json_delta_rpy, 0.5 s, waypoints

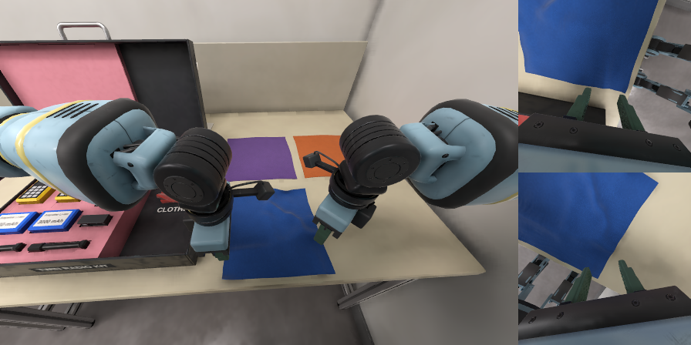R 393 -144 79, 0 1 -100, 74 -67 0, 50. L 367 71 76, 1 -1 -100, -100 -6 -1, 48. Base. Head 0 45. Camera 217 0 424, 71 0 -71, 0 -100 0

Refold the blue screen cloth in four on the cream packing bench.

{"right": {"position": {"x": 43.7, "y": 0.0, "z": -0.2}, "rotation": {"roll": -0.4, "pitch": -0.2, "yaw": 31.7}}, "left": {"position": {"x": 52.3, "y": 3.8, "z": 7.9}, "rotation": {"roll": 0.1, "pitch": -0.1, "yaw": 0.0}}, "base": {"forward": 0.1, "left": 0.1, "turn_left": 0.0}}
